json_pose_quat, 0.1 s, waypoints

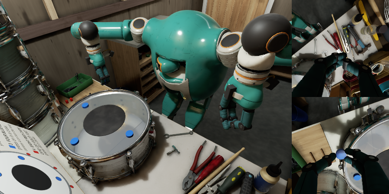R 381 -229 956, 0 0 -100, 23 97 0, 20, tips 0 -19 145, 12 19 146, -12 17 146. L 370 349 1029, 1 1 -100, 61 80 1, 0, tips 0 -1 139, 12 7 141, -12 0 145. Base. Camera 718 385 1378, -55 -54 -64, -65 75 -7
{"right": {"position": [0.381, -0.229, 0.956], "rotation": [0.001, 0.116, 0.993, -0.001], "gripper": 0.020, "thumb": [0.000, -0.019, 0.145], "index": [0.012, 0.019, 0.146], "middle": [-0.012, 0.017, 0.146]}, "left": {"position": [0.370, 0.349, 1.029], "rotation": [0.004, 0.319, 0.948, 0.005], "gripper": 0.000, "thumb": [0.000, -0.001, 0.139], "index": [0.012, 0.007, 0.141], "middle": [-0.012, 0.000, 0.145]}, "base": [0.000, 0.000, 0.000]}

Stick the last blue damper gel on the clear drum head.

{"right": {"position": [0.374, -0.090, 0.948], "rotation": [0.000, 0.114, 0.993, 0.002], "gripper": 0.005, "thumb": [0.000, -0.014, 0.143], "index": [0.012, 0.017, 0.145], "middle": [-0.012, 0.013, 0.145]}, "left": {"position": [0.370, 0.349, 1.028], "rotation": [0.005, 0.317, 0.948, 0.004], "thumb": [0.000, 0.006, 0.142], "index": [0.012, -0.006, 0.147], "middle": [-0.012, -0.007, 0.148]}}
